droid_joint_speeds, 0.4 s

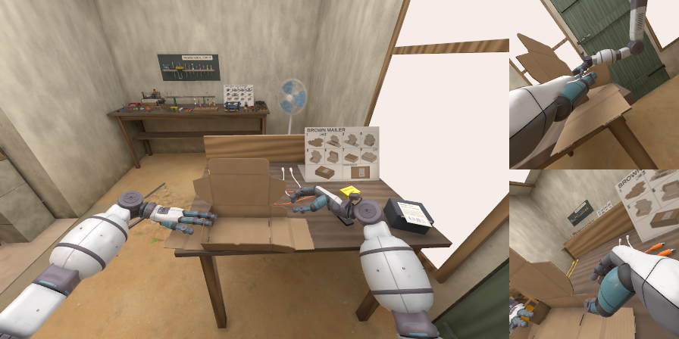R joints 46 21 0 96 75 -61 24, 785 -168 911, 2 93 -37, 100 -1 3, 45, tips 21 25 153, 30 91 154, 6 91 154. L joints 61 39 -26 72 112 -86 -86, 725 260 801, 1 -50 -87, 4 87 -50, 35, tips 73 -128 92, 38 -177 120, 6 -190 125. Torso joints 436. Base. Head 0 31. Camera 225 0 1413, 85 0 -52, 0 -100 0

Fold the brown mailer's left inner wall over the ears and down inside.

[0.00, -0.03, -0.03, 0.00, -0.04, 0.03, 0.01, 0.62, 0.000, 0.000, 0.000, 0.000, 0.000, 0.000, 0.000, 0.000, 0.000, 0.00, 0.00, 0.00, 0.00, 0.00, 0.00, 0.00, 0.83, 0.000, 0.000, 0.000, 0.000, 0.000, 0.000, 0.000, 0.001, 0.000, 0.000, 0.000, 0.000, 0.000, 0.00, 0.00]
